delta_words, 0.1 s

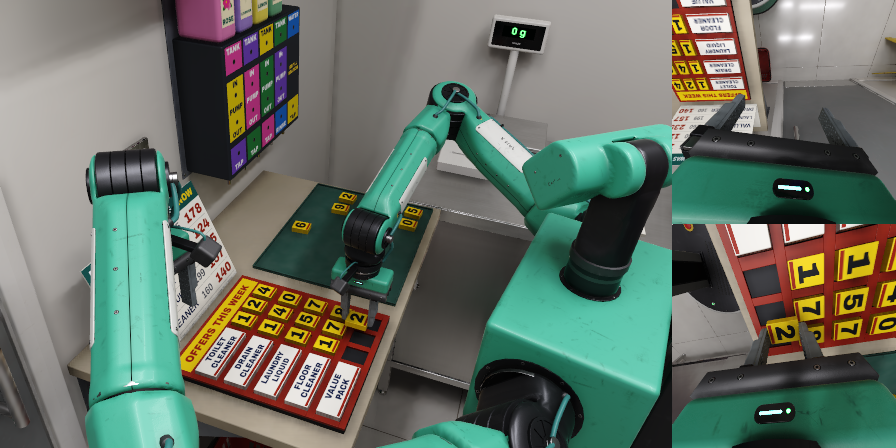R 83 773 823, 0 100 1, -94 0 34, 43. L -209 520 529, 0 100 0, -52 0 -85, 110. Camera 1730, 3 56 83, 100 -5 0

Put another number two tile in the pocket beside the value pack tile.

R left 4 down 5 near 49 tipaway 0 close 10 L right 0 tipaway 0
